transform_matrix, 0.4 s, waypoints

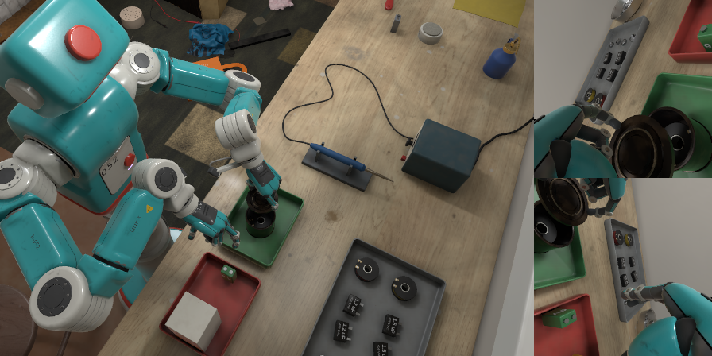R 337 -51 1028, 11 -28 -95, 93 36 0, 63, tips 10 -8 81, 16 69 82, 4 70 83, -6 26 43, -14 26 39. L 364 83 976, 0 0 -100, -95 31 0, 36, tips 10 1 77, 10 -62 77, 4 -29 43, -6 -27 38, -14 -27 35. Camera 524 -242 1704, -21 44 -87, 88 47 3
right matrix: -0.342 0.933 0.111 0.337 0.888 0.360 -0.284 -0.051 -0.305 0.002 -0.952 1.028; gripper: 0.063; thumb: 0.010 -0.008 0.081; index: 0.016 0.069 0.082; middle: 0.004 0.070 0.083; ring: -0.006 0.026 0.043; little: -0.014 0.026 0.039
left matrix: -0.309 -0.951 0.002 0.364 -0.951 0.309 0.005 0.083 -0.005 0.000 -1.000 0.976; gripper: 0.036; thumb: 0.010 0.001 0.077; index: 0.010 -0.062 0.077; middle: 0.004 -0.029 0.043; ring: -0.006 -0.027 0.038; little: -0.014 -0.027 0.035

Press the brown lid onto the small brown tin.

right matrix: -0.342 0.933 0.112 0.337 0.889 0.360 -0.284 -0.051 -0.305 0.002 -0.952 1.028; thumb: 0.010 -0.007 0.081; ring: -0.006 0.026 0.044; little: -0.014 0.026 0.038
left matrix: -0.359 -0.933 0.008 0.371 -0.933 0.359 0.001 0.065 -0.004 -0.008 -1.000 0.976; gripper: 0.021; thumb: 0.010 -0.005 0.078; index: 0.010 -0.056 0.076; middle: 0.004 -0.029 0.044
